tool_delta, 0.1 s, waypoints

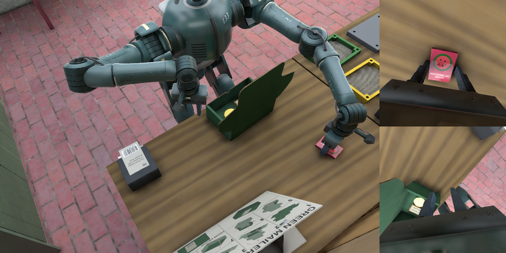R -66 783 564, 0 100 0, -99 0 15, 38. L 427 941 483, -1 100 0, -75 -1 -66, 62. Base. Camera 957, -8 84 54, 100 9 0

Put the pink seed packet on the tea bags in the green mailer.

R500500500500500499500 L500500500500500498498
